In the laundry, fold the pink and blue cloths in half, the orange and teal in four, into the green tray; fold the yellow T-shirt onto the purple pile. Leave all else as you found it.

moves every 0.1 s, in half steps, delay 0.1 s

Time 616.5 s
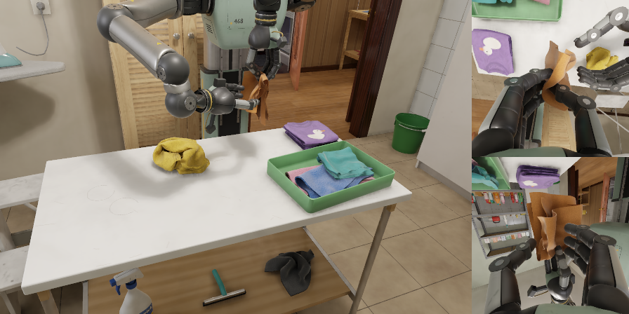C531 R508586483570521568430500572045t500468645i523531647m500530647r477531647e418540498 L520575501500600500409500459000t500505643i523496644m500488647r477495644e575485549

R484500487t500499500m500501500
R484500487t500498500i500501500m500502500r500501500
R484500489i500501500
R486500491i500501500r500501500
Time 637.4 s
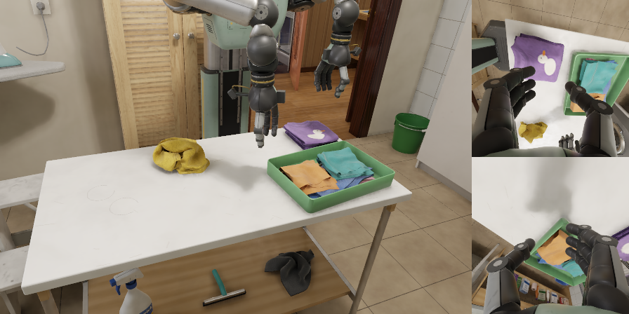C531 R520603459509600499528499596051t500465645i523533647m500533646r477533646e451511491 L579591522500600499541499409049t500534645i523467647m500468647r477467647e626494575

hold
hold
hold
hold
R498498500500498500500
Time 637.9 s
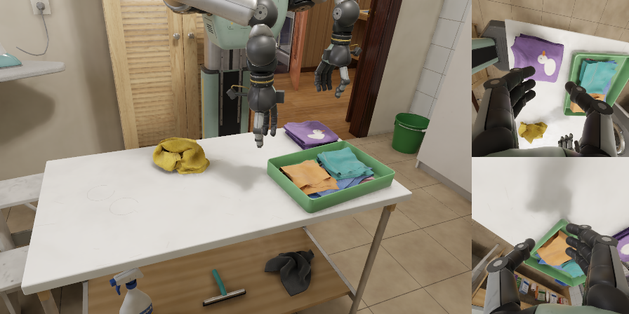C531 R520603460508600499528499596051t500465645i523533647m500533646r477533646e450511491 L579591522500600499541499409049t500534645i523467647m500468647r477467647e626494575

R496498499
hold
hold
hold
B500498500
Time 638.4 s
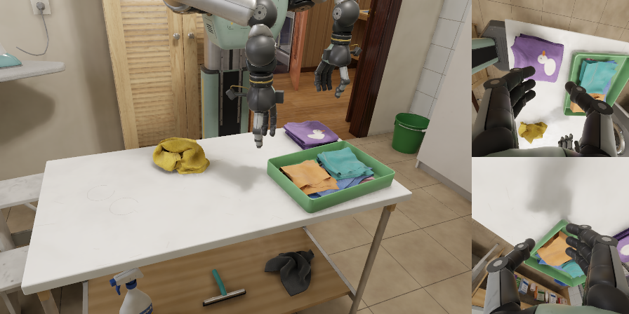C531 R519603459508600499527499596051t500465645i523533647m500533646r477533646e450511491 L579591522500600499541499409049t500534645i523467647m500468647r477467647e626494575

B500490499
B499480498
B498469498
B498460497
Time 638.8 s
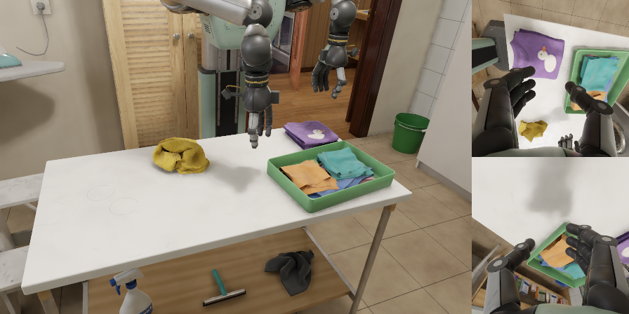C531 R514603457508600499527499596051t500465645i523533647m500533646r477533646e446511490 L575591520499600499541500409049t500534645i523467647m500468647r477467647e622494573

B498452496
B498445495
B497440495
B497435495
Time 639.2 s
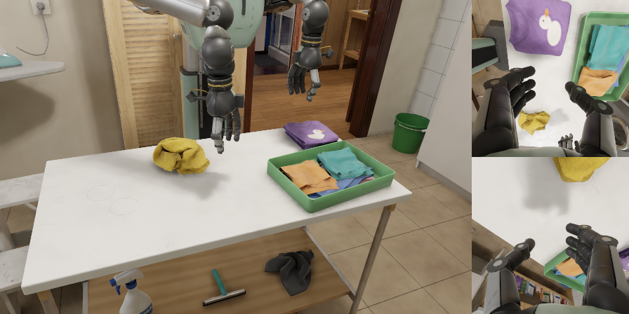C531 R494603450508600499528499596051t500465645i523533647m500533646r477533646e425511483 L555591512500600499540499408049t500534645i523467647m500468647r477467647e602494564

B497434495
B497435494
B497436494
B497440495
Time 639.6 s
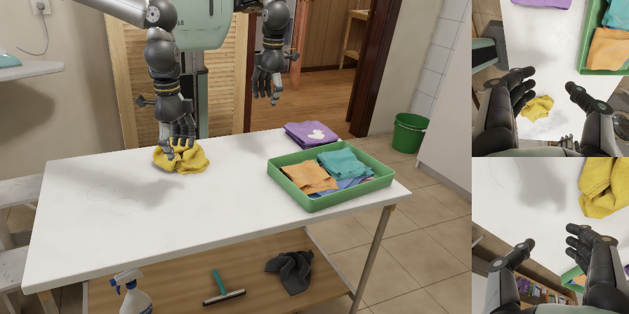C531 R460603439509600499530499595051t500465645i523533647m500533646r477533646e396511474 L522591499500600499538499408049t500534645i523467647m500468647r477467647e574494553

B497444495
B498451496
B498459497
R506498503 B498467497
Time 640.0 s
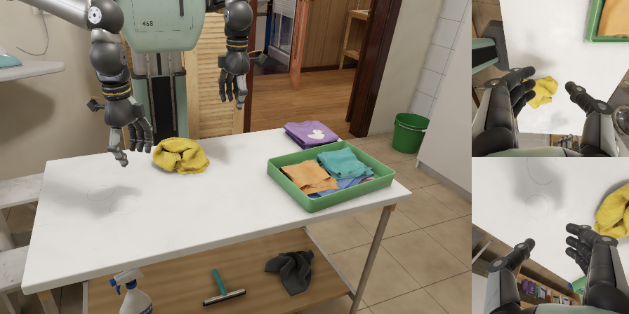C531 R435603431509600499531498595051t500465645i523533647m500533646r477533646e370511467 L498590490500600499537499407049t500534645i523467647m500468647r477467647e550494543

B499477498
B500487499
hold
hold
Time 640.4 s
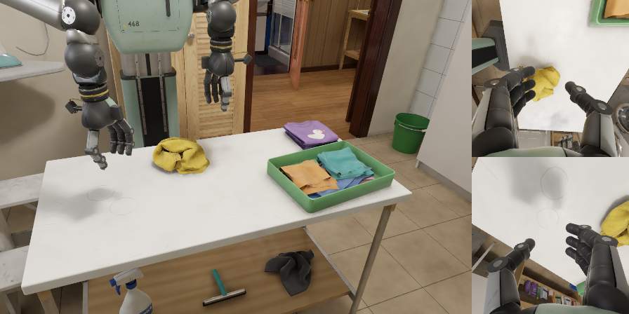C531 R426603428509600499532498595051t500465645i523533647m500533646r477533646e359511464 L489591487500600499537499407049t500534645i523467647m500468647r477467647e539494539

hold
hold
hold
E501500
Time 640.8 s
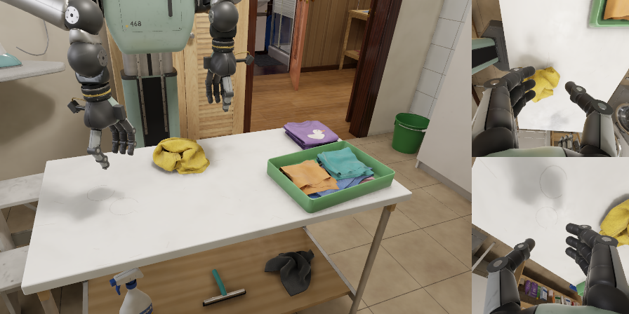C531 R427603428508600499532499595051t500465645i523533647m500533646r477533646e359511464 L491591487500600499537499407049t500534645i523467647m500468647r477467647e539494538

E512503
E529506
E539509
E532507
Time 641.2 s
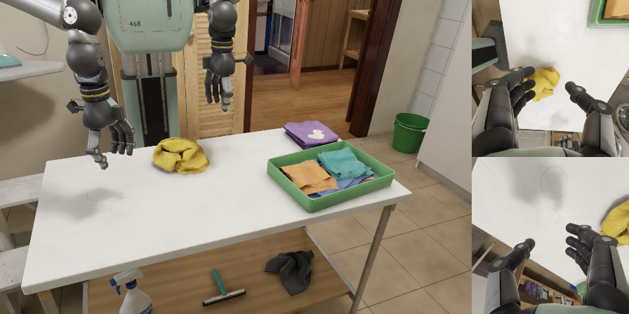C531 R427603428508600499532499595051t500465645i523533647m500533646r477533646e359511464 L490591487500600499537499407049t500534645i523467647m500468647r477467647e539494538

hold
hold
hold
hold
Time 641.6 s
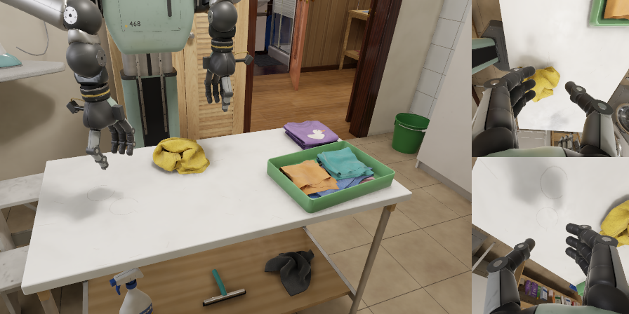C531 R427603428508600499532499595051t500465645i523533647m500533646r477533646e359511464 L490591487500600499537499407049t500534645i523467647m500468647r477467647e539494538

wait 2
R506502514500494500500 L497506510t500501500m500499500
R514504528500486500500 L492516518499500502500i500499500r500499500
R523506541498478499500 L487528527499500504500t500502500i500498500m500498500r500498500
R528510551499474497500 L483534532i500499500m500499500r500499500
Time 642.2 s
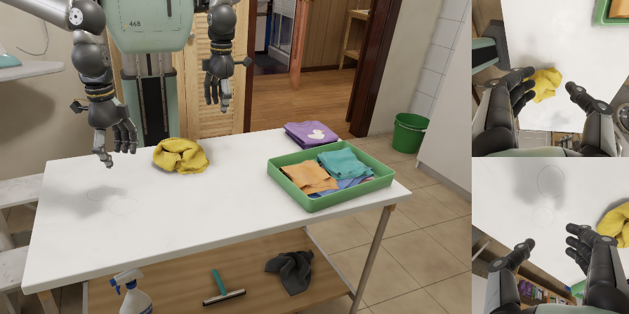C531 R429604432509600499525499597051t500465645i523533647m500533646r477533646e360511464 L489593490499600499537500407050t500534645i523467647m500467647r477467647e540495539

R530512558501470498500 L482538538499500504500t500503500i500498500m500498500r500498500
R528512557500470500500 L482538538499502504500t500501500i500499500m500499500r500499500
R529510555500470500500 L482538536499502504500t500503500i500497500m500497500r500497500
R529512553501470498500 L482538536499500504500t500501500i500499500m500499500r500499500
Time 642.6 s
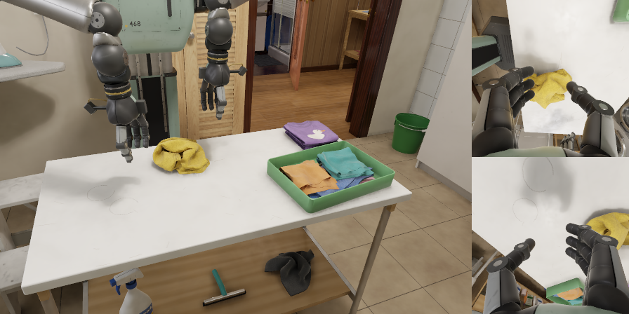C531 R435606442509600500506499600051t500465645i523533647m500533646r477533646e362511463 L485601496496600498536500407053t500536645i523466647m500466647r477466647e543500539

R530512556499470497500 L482540536499500504500t500503500i500497500m500497500r500497500
R529512555499472497500 L483538534499500504500t500501500i500499500m500499500r500499500
R529512555501472498500e532500500 L482538536499500504500t500503500i500497500m500497500r500497500e505522497
R529510553500472500500 L480536536497502503500t500501500i500499500m500499500r500499500
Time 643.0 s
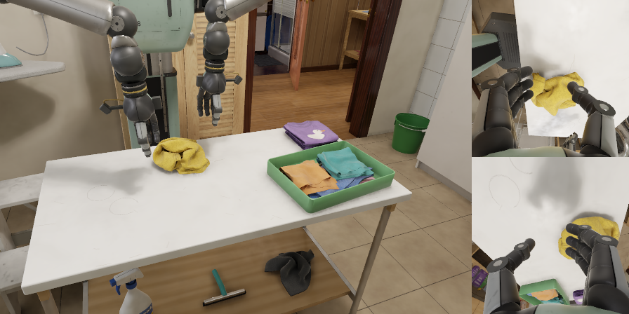C531 R443610455510599502480500598051t500465645i523533647m500533646r477533646e366512463 L481611505493600497536500407057t500538645i523463647m500464647r477464647e545506538

R522506543500476500500 L485528529497502503500t500503500i500498500m500498500r500498500
R515506532501482498500 L489520522499500504500t500502500
R507504517 L494510513
L497502503
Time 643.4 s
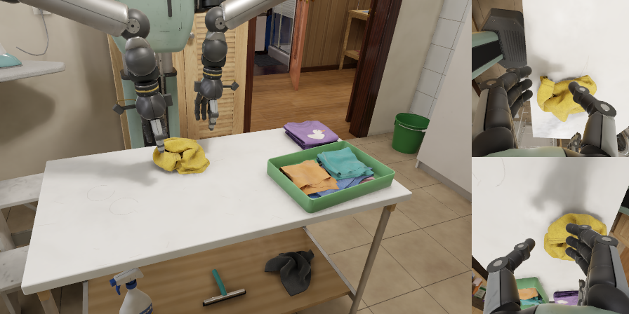C531 R447612463510599504465500594051t500465645i523533647m500533646r477533646e372512463 L478616510490599496535500406061t500540645i523462647m500462647r477462647e546511538

hold
hold
R506500506t500501500i500499500m500499500r500499500 L487502500500494500500
R513504511t500504500i500498500 L477506499500486500500t500499500i500501500m500501500r500501500
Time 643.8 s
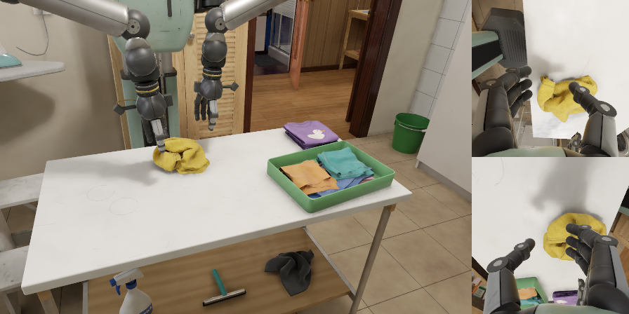C531 R447612464510599504465500594051t500465645i523533647m500533646r477533646e372512463 L478617510490599496536500407061t500540645i523462647m500462647r477462647e546511538

R521510513499500502500t500501500i500499500 L465512497501478498500
R525514514t500503500i500496500m500496500r500496500 L457514497501472498500t500498500
R524518516t500504499i500498500m500498500r500498500 L457516497501470498500t500497500i500502500m500502500r500502500
R522518516t500502500i500499500m500499500r500499500 L463518499501470498500t500499500
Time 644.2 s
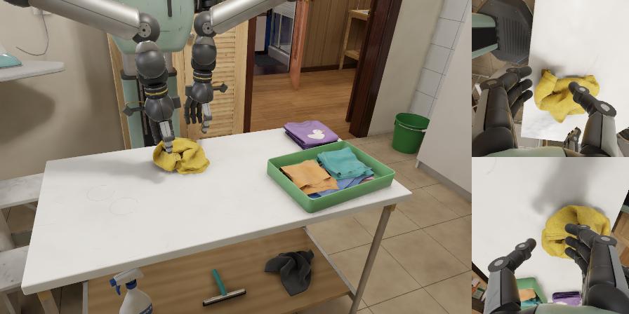C531 R453615466509600504465500594046t500467645i523531647m500531646r477531646e378514463 L470620509492600495552500415060t500539645i523462647m500462647r477462647e540513530

R517518512497500501500t500503500i500497500m500497500r500497500 L469518499500470500500t500498500
R512518508t500502500i500498500m500499500r500499500 L477518499500472500500t500499500e478514478
R506520506t500506499i500496500m500496500r500496500 L487520500500480500500
R503520503t500501500i500498500m500498500r500498500 L493520502500490500500
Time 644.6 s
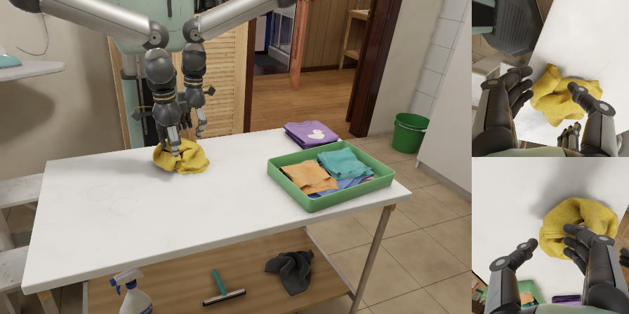C531 R456619468508600503465500594041t500470645i523528647m500529646r477529646e383517463 L464624509494600494569500428057t500538645i523464647m500464647r477464647e533517523

R501522503t500503500i500498500 L497520501500496500500
R501524503t500499500i500500499m500499500 L498522499
R501526503i500501500 L497522501
R499526502i500501500 L499522502
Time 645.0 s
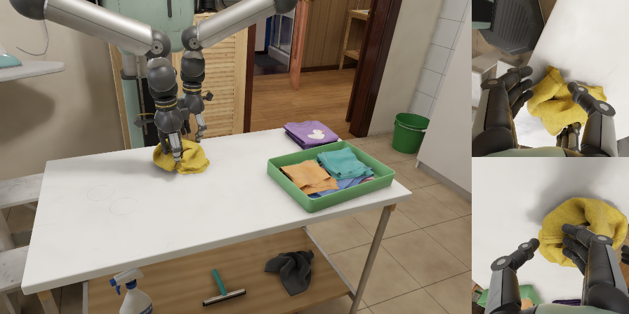C531 R457625468508600503465500594037t500472645i523526646m500527646r477527646e385521463 L464629508494600494572500430057t500538645i523464647m500464647r477464647e532521522

R499528504 L499524502
R499528502e512514502 L497524501
R499522502 L497518501
R497516501 L499512502
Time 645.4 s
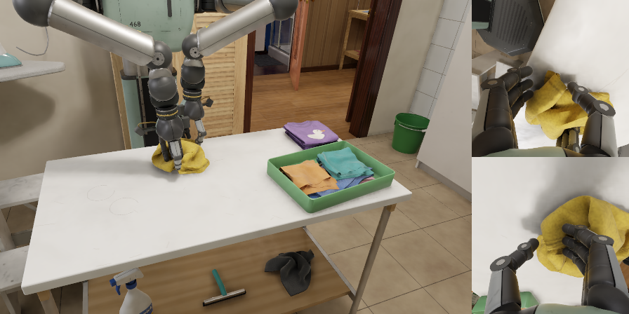C531 R457631468508600503465500594038t500472645i523527646m500527646r477527646e386524463 L463634508494600494571500430057t500538645i523464647m500464647r477464647e531525521

L499506502
R499500502
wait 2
Rt500501500 Lt500498500i500501500m500501500r500501500
R499500502t500504500i500498500m500498500r500498500 Lt500495499i500503499m500503499r500503499
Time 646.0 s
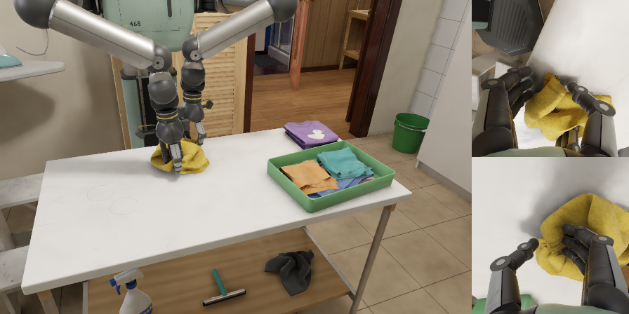C531 R457633468508600503465500594038t500472645i523527646m500527646r477527646e387525463 L463636508494600494571500430057t500538645i523464647m500464647r477464647e531526521

Rt500501500i500499500m500499500r500499500 L499500502t500491498i500505499m500505499r500505499
Rt500499500
Rt500499500i500499500m500499500r500499500 Lt500491499i500506500m500505500r500506500
R499500502 Lt500495500i500504500r500504500
R499502502i500501500m500500501r500500501 Lt500495500i500504500m500505500r500504500
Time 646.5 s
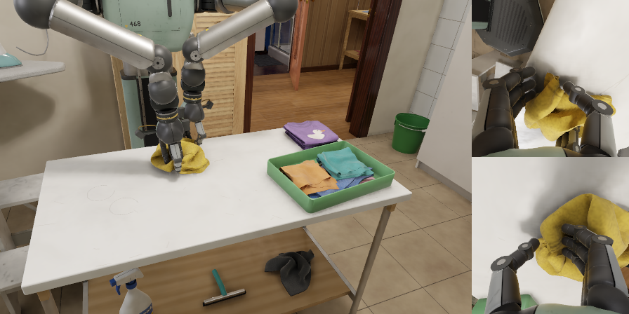C531 R457633468508600503465500594036t500472645i523526646m500526646r477526646e387525463 L464636508494600494571500430043t500529644i523469646m500469646r477469646e531527521

Rt500504500i500499500m500498500r500499500 Li500503500r500503500
Rt500501500m500499500 Lt500499500
R497500501t500502500m500498500r500498500 Li500502500r500502500
Rt500505498i500496499m500496499r500496499 Lt500501500
Rt500501500i500498500m500499500r500499500 Lt500503501i500499500m500499500r500499500
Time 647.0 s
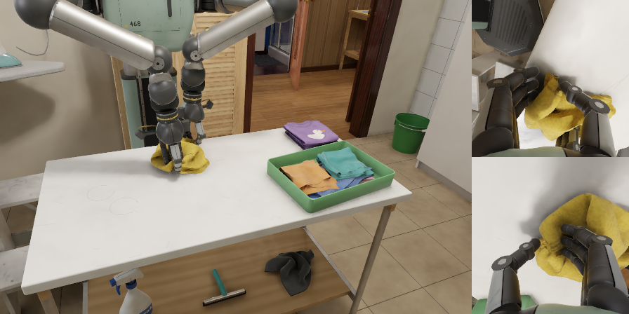C531 R457633469508600503465500594032t500474644i523525646m500525647r477525647e387526463 L464636508494600494571500430034t500525644i523474646m500473646r477474646e531527521

R500500500t500503500m500498500r500499500 Li500499501m500500501r500499501
Rt500499501
R499500502m500499500 Lt500502501
Rt500505499i500497499m500497499r500497499
Rt500501500i500498500m500498500r500498500 Lt500499501i500502500m500502500r500502500
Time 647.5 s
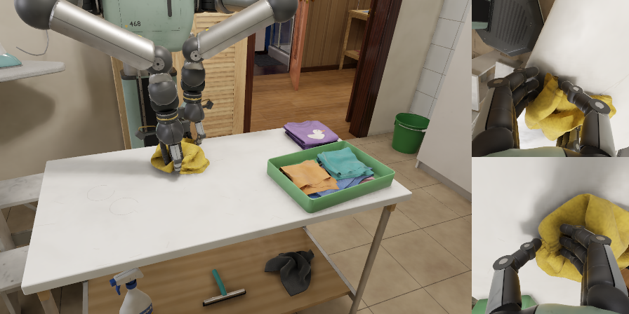C531 R457633468508600503465500594029t500476644i523524646m500523647r477523646e387526463 L464636508494600494571500430037t500528645i523473647m500473647r477473647e531527521

Rt500501500i500499500m500499500r500499500 Lt500497499r500502499
Rt500504499i500498500m500497500r500498500 Lt500492498i500505499m500505499r500505499
Rt500499501i500499501m500499501r500499501 Lt500488496i500507498m500506498r500507498
Rt500502500i500499500m500499500r500499500 Lm500506498r500506499
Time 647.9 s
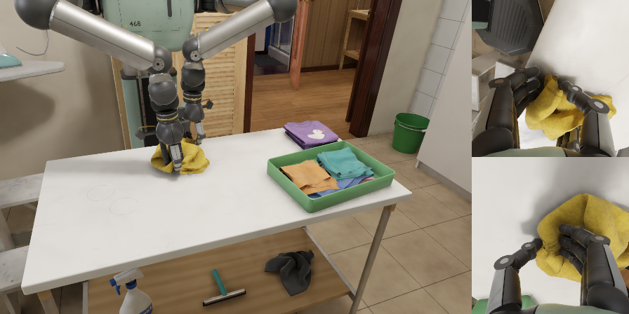C531 R457633468508600503465500594025t500478644i523522646m500521646r477521646e387526463 L464636508494600494571500430033t500526644i523475647m500475647r477475646e531527521

Rt500499501m500499500 Lt500491498i500505499m500505499r500505499
Rt500502501i500497500m500497500r500497500 Lt500494499i500504500m500504500r500504500
Rt500502500i500499500m500498500r500499500 Lt500495500i500504500m500504500r500504500
Rt500506498i500497499m500496499r500496499 Lt500498500
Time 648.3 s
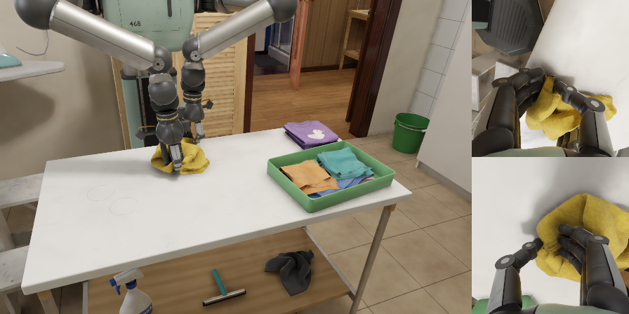C531 R457633468508600503465500594023t500479645i523521646m500520647r477520646e387526463 L464636508494600494571500430016t500515641i523481645m500482645r477481645e531527521

Rt500501500i500498500m500498500r500498500 Lt500500501
Rt500502499i500499500m500498499r500499500 Lt500502502m500501501
Rt500505499i500498500m500497499r500498500 Lt500503502i500500501m500500501r500500501
Rt500510497i500495499m500494499r500495499 Lt500503502i500499501m500499501r500499501
Rt500510496m500494498r500495498 Lt500503501
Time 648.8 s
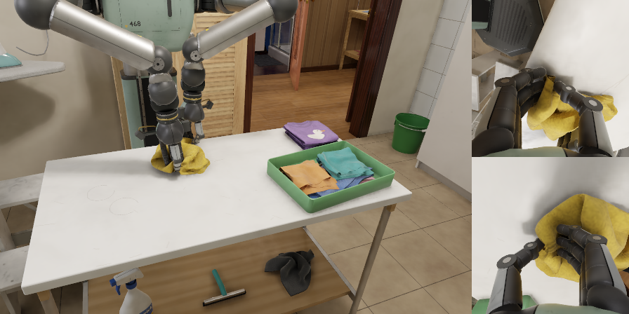C531 R457633468508600503465500594017t500483644i523519646m500517646r477518646e387526463 L464636508494600494571500430013t500515643i523484645m500484646r477484645e531527521

Rt500509497i500495499m500494499r500495499 Lt500503502m500499501
Rt500506498i500496499m500495499r500496499
Lt500500501i500500501m500501501r500500501
Rt500504499i500497500m500495499r500497500 Lt500498499m500501499
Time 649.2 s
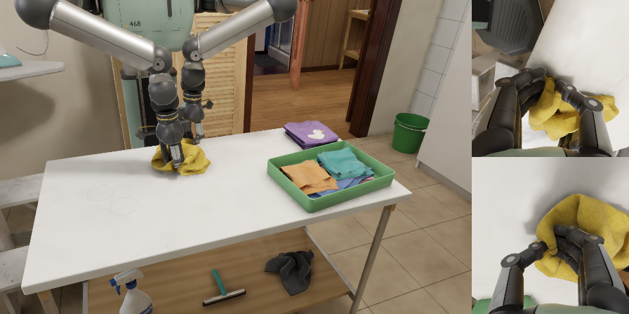C531 R457633468508600503465500594003t500492641i523513645m500513645r477512645e387526463 L464636508494600494571500430017t500518645i523483646m500483647r477483646e531527521

Lt500493497i500503499m500504498r500503499
Ri500498500 Lt500488496i500506498m500506498r500506498
Rt500504499i500498500m500495499r500498500 Lt500489496i500506498m500506499r500506498
Rt500505498i500498499m500494498 Lt500492497r500505499
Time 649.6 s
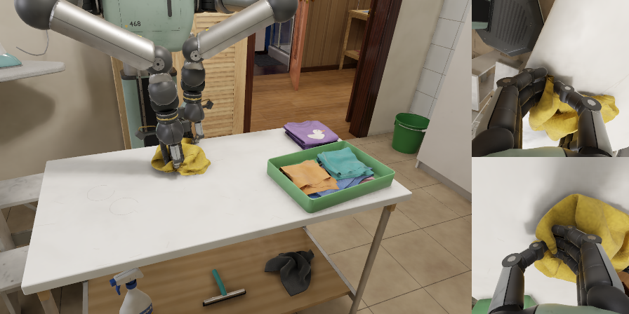C531 R457633468508600503465500594002t500493641i523511645m500513646r477510645e387526463 L464636508494600494571500430006t500511642i523487645m500487645r477487645e531527521

Ri500497499r500498499 Lt500494498i500504499m500504499r500504499
Rt500506498m500493498r500498499 Lr500503499
Li500503500m500505499
Lt500495499i500502500r500502500
Lt500495498i500502500r500502500
Ri500498500m500492498r500498500 Lm500506498r500502500
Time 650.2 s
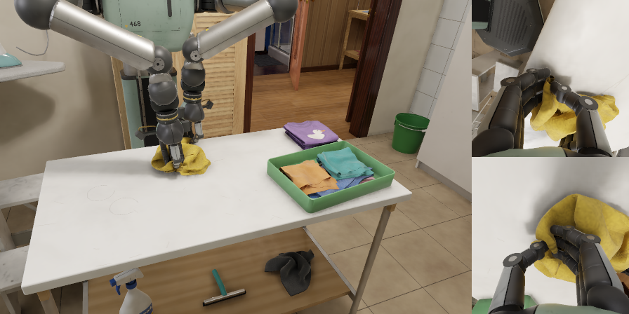C531 R457633468508600503465500594002t500493642i523509644m500513646r477508644e387526463 L464636508494600494571500430001t500507642i523492645m500488646r477492645e531527521

Lt500494498i500502500m500507498r500502500
Rt500506498
Rt500507497 Lr500502500
Ri500498499m500492497r500499500 Lt500493497i500502499m500508497r500502499
Rm500491497 Lr500502499
Rt500507497 Lr500502499
Rr500499500 Li500501500m500509498
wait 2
Ri500498500 Lm500509497r500502500
Rr500499499 Lt500493497
R499494502 L499492502
R500486500t500508497 L500486500i500501500
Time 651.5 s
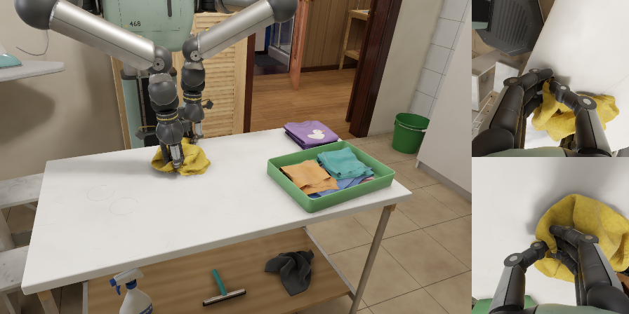C531 R457633468508600503465500594001t500494643i523507645m500513647r477506644e387526463 L464636508494600494571500430000t500506642i523495644m500488647r477495645e531527521

R498478499r500499500 L500478500
R498472499m500490497 L502472501
R497468497i500498499 L502468501t500492497m500510497
R497466497r500499500 L503466499
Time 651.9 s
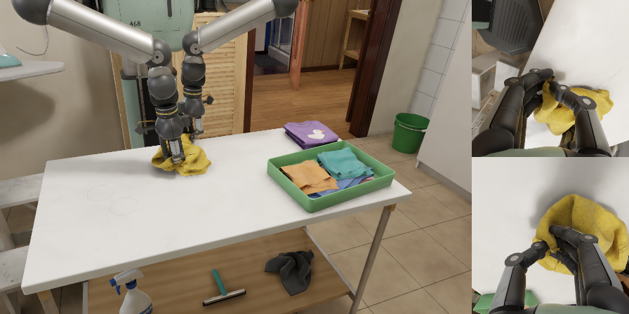C531 R457628468508600503465500594001t500494643i523507645m500513647r477505644e386523463 L464631508494600494571500430000t500506643i523496644m500488647r477495645e532524522

R497464497t500508496 L505464497500502500500i500501500
R495462496m500489496 L507464498500504500500r500502499e507468511
R492460491501500498500r500499500 L510460495500510500500t500492496m500511496
R489458488 L513458492499516502500i500501500
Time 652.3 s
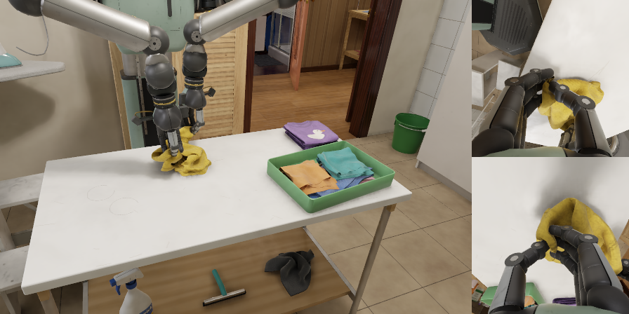C531 R456620467509600503465501594001t500494643i523506644m500513647r477505644e384519463 L466623507493600494570500428000t500505643i523496644m500487648r477495644e534517524

R485456487503500499500i500498500 L519456487499518504500
R481454486 L526454483499518504500r500502500
R478454484501500498500 L528452479499518502500
R476452482501500496500 L526452477499518502500
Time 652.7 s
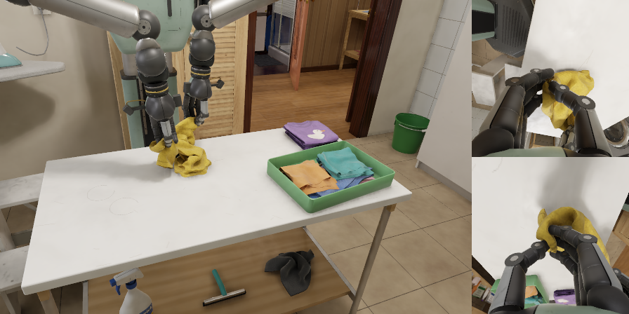C531 R453611463510599504465500594001t500494643i523506645m500513647r477504644e378513463 L471614504490599494559501419000t500505643i523497644m500487648r477496645e539511530

R472450483e463468505 L525450474497518501500
R471452485501500498500 L522450476497518501500
R472452489501500498500 L516450476499516502500
R473454492 L512452476499512502500e500474513
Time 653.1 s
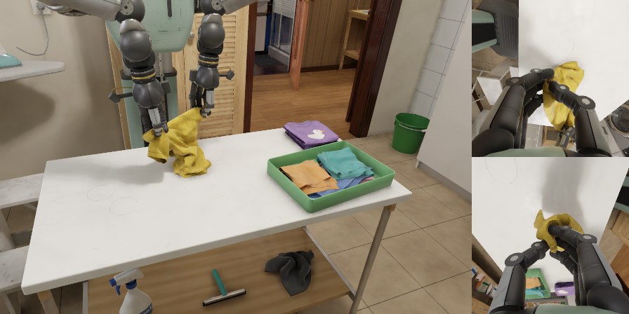C531 R447600460512599504465500594001t500494643i523505645m500513647r477504644e369507464 L476603498488599495547501412000t500505643i523497644m500487648r477496645e543505537

R471456493 L507452477499508502500e496470511
R470456495 L505452478i500501500
R468456494 L502452480
R468454494 L503452478
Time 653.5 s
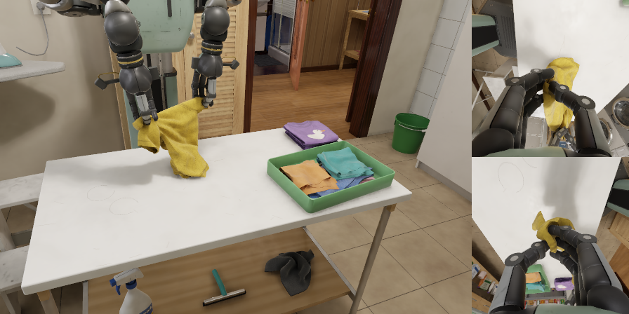C531 R441591458513599505465500594001t500494643i523505645m500513647r477504644e362502466 L478592493487599495543501410000t500505643i523497644m500487648r477496645e543499540

R466456495 L501450477t500491496
R465458497 L500452479
R463458497e469468517 L498452479m500512496r500502499
R463458499e470460522 L497452478
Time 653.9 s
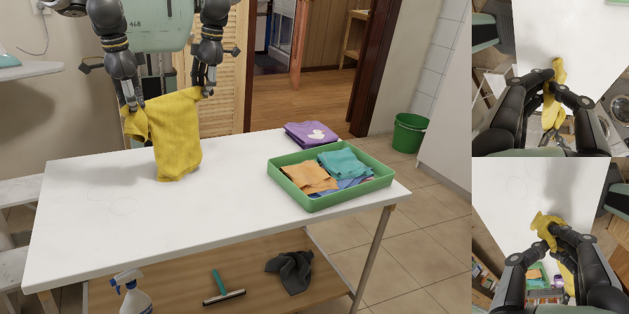C531 R433581456513599505465500594001t500494643i523505645m500513647r477504644e354498468 L478582487487599495543501410000t500505643i523497644m500487648r477496645e541494541

R469464499e475470519 L497460482
R477476501 L497472489
R489486503 L498484493
R497494501
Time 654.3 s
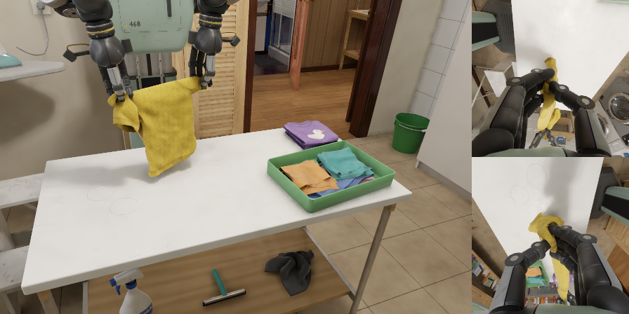C531 R427575456513599505465500594001t500494643i523506645m500513647r477504644e348491472 L478574483487599495543501410000t500505643i523498644m500487648r477496645e538490540

L501498503
hold
hold
hold
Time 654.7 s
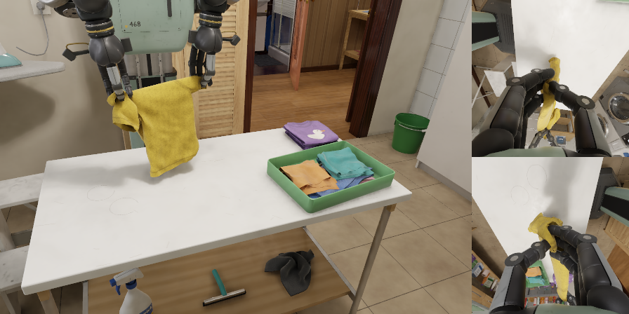C531 R427574456513599505465500594001t500494643i523506645m500513647r477504644e348491473 L478574483488599495543501410000t500505643i523498644m500487648r477496645e537489540

hold
L501498503
hold
hold
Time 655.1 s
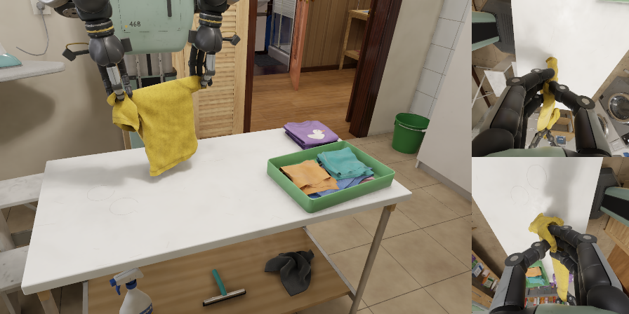C531 R427575456513599505465500594001t500494643i523506645m500513647r477504644e348491473 L478574483488599495543501410000t500505643i523498644m500487648r477496645e538489540

hold
hold
hold
hold
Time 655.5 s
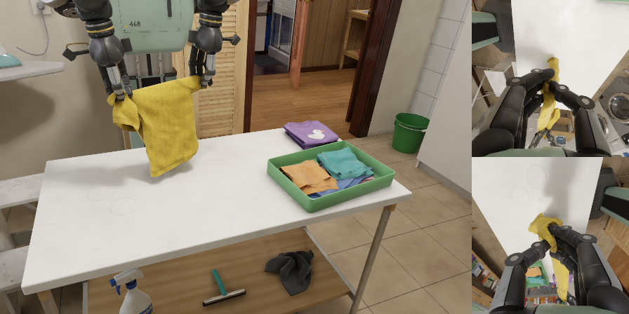C531 R427575456513599505465500594001t500494643i523506645m500513647r477504644e348491473 L478574483488599495543501410000t500505643i523498644m500487648r477496645e538489540

hold
hold
hold
hold
R499490496498500499500 L501492496497500501500
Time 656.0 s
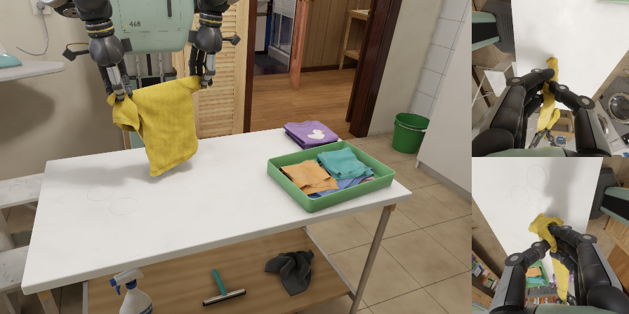C531 R427575456513599505465500594001t500494643i523506645m500513647r477504644e348491473 L478574483488599495543501410000t500505643i523498644m500487648r477496645e538489540

R501482490497500497500 L504482487496502501500
R504474482495500496500 L507472479492502498500
R503466476493500496500 L507466473492502498500
R504464474491500495500e505474512 L508464469490502497500
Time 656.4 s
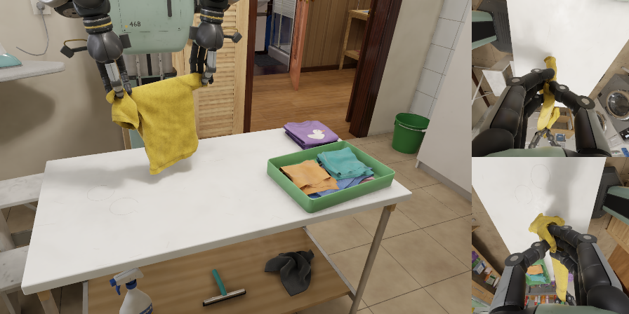C531 R428571453515599503465503594001t500494643i523506645m500513647r477504644e347490473 L479571480488599492542498409000t500505643i523498644m500487648r477496645e537488541

R506464475490500497500e507466517 L508464467490502497500
R507464473490502497500e508474513 L508466467490502497500
R507466473491502495500e506486508 L510466468490502497500
R505468470491500495500 L509466465490502497500
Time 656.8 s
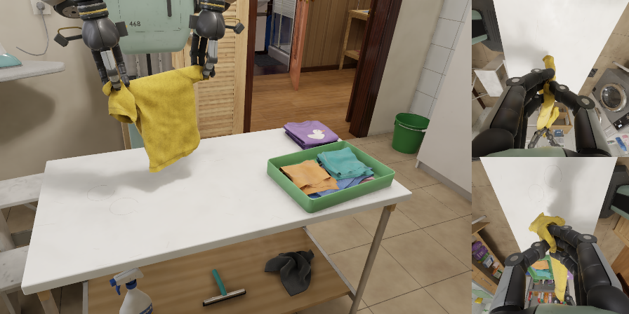C531 R429564447517598496466510593001t500494643i523506645m500513647r477504644e348484476 L480564472490598486541491409000t500505643i523498644m500487648r477496645e534484540

R505470472492500498500 L509468465490502499500
R505468470490500497500 L509468465490502497500e482484496
R507470473490500497500 L509470465491502495500
R505470472490502499500 L507468464489500494500
